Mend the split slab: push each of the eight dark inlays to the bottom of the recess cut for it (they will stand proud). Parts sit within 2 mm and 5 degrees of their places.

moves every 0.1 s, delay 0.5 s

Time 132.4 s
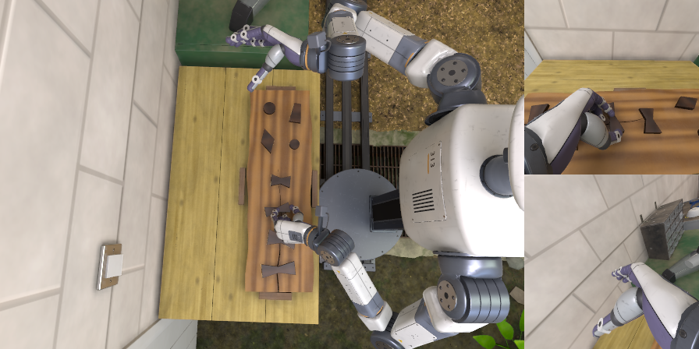C581 R492674341417545467463500593096t515488623i521606624m504606625r487607622l472604602e558708392 L520760267494580560598493519017t515476624i516432625m507456574r490460566l479461559e592753180

L501505501
L500507500
L500510499i499499500e502497495
L501514498e503497495
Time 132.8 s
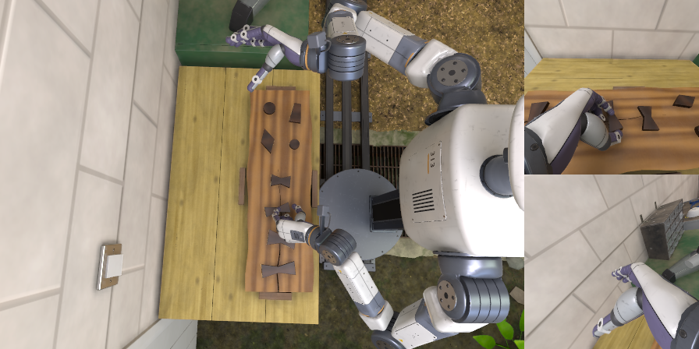C581 R492674341417545467463500593096t515488623i521606624m504606625r487607622l472604602e558708392 L521760268495580560598492519020t515478624i516429625m507456574r490460566l479461560e593753180

L501517498e505499496
L502521498i498496501
L501523498i497495501
L502524498
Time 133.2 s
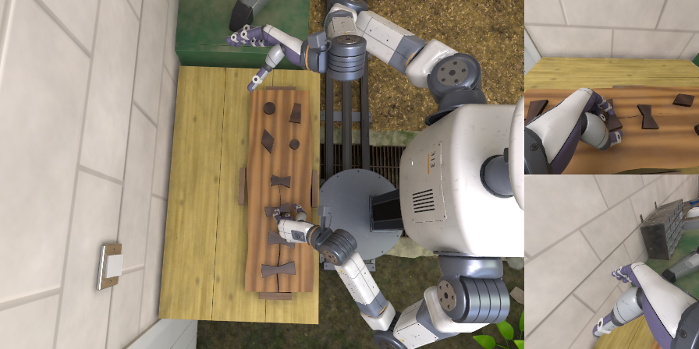C581 R493674341417545467463499593096t515488623i521606624m504606625r487607622l472604602e558708392 L522762268494579561598493519019t515478624i516430625m507456574r490460566l479461560e594753180

Li495493502
L503522499497500494500i495492502
Li494491502
Li493490502
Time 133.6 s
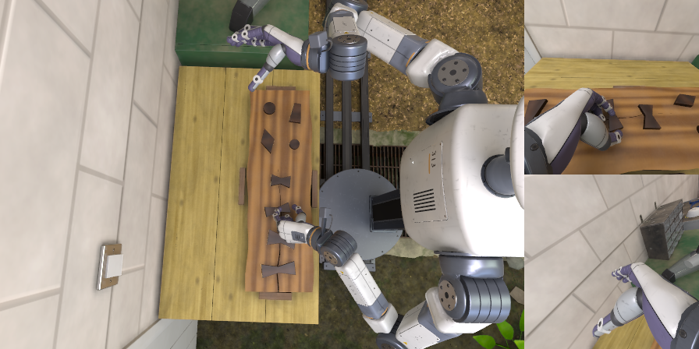C581 R493674341417545467463499593096t515488623i521606624m504606625r487607622l472604602e558708392 L521763267492578562598495519018t515478624i518433624m507456574r490460566l479461560e595752178

L502519499t500507500i493482501
L501502497499500496500t500519500i491467499
L499484493500500499500t500522500i490458496
L496470481500499501500i491459493
L496463470i501492498
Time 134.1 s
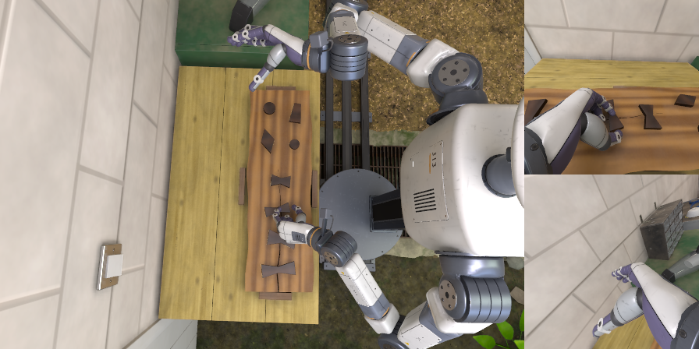C581 R493674341417545467463499593096t515488623i521606624m504606625r487607622l472604602e558708392 L521763267491578562598496519018t515478624i518433624m507456574r490460566l479461560e596752178

L499466460i504511503e494471461
L499471455i505514504
L498474453i503507501
L496475452i501501499
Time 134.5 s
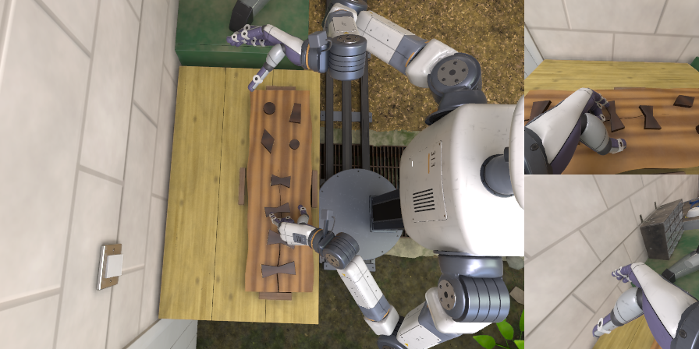C581 R492674341417545467463500593096t515488623i521606624m504606625r487607622l472604602e558708392 L522759266491578562598496519055t515497624i510396623m507456574r490460566l479461560e596752177

L496476454i500498498
L498476456
L500479463
L500483471
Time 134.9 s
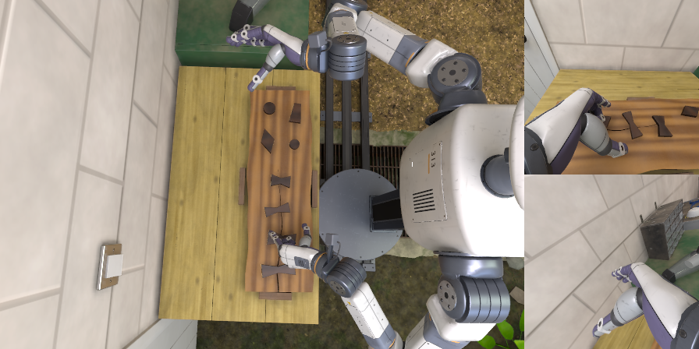C581 R493673341417545467463499593096t515488623i521606624m504606625r487607622l472604602e558708392 L521746249490578562598497520055t515501624i514407627m507456574r490460566l479461560e594742163

L499488479
L499492486
L499497493
hold
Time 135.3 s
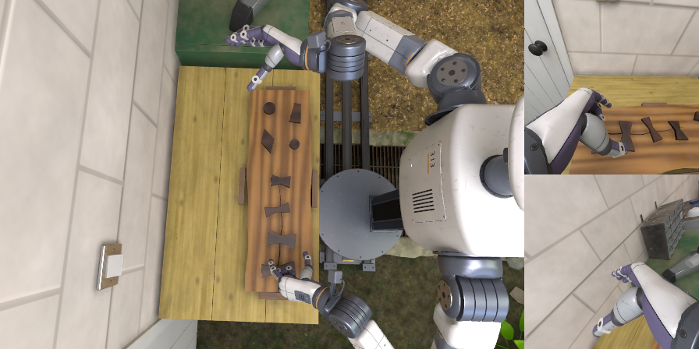C581 R492674341417545467463500593096t515488623i521606624m504606625r487607622l472604602e558708392 L520736230491578562598496520054t515501624i515407626m507456574r490460566l479461560e600721145

hold
L500500500
hold
hold
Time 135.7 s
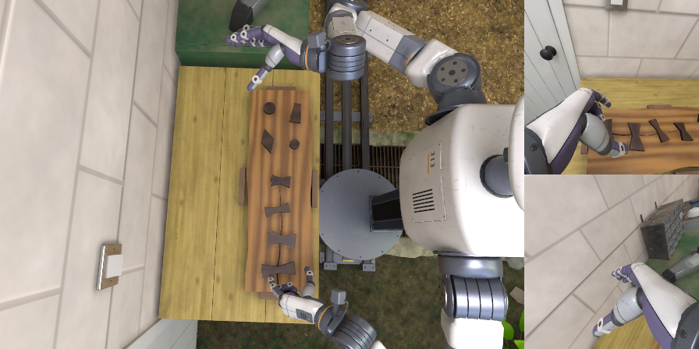C581 R492674341417545467463500593096t515488623i521606624m504606625r487607622l472604602e558708392 L520731223491578562598496519055t515501624i515406625m507456574r490460566l479461560e606708139

hold
hold
hold
hold
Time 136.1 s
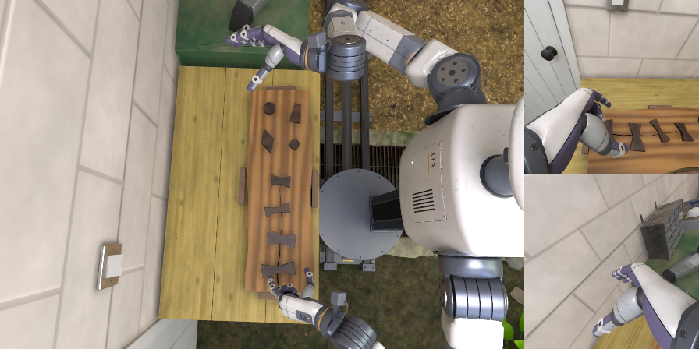C581 R492674341417545467463500593096t515488623i521606624m504606625r487607622l472604602e558708392 L520731222491578562598496519055t515501624i515406625m507456574r490460566l479461560e606708139

hold
hold
hold
hold
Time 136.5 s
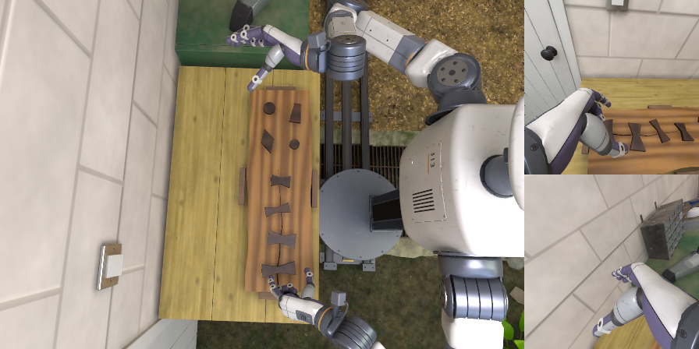C581 R492674341417545467463500593096t515488623i521606624m504606625r487607622l472604602e558708392 L520731222491578562598496519055t515501624i515406625m507456574r490460566l479461560e606708139

done
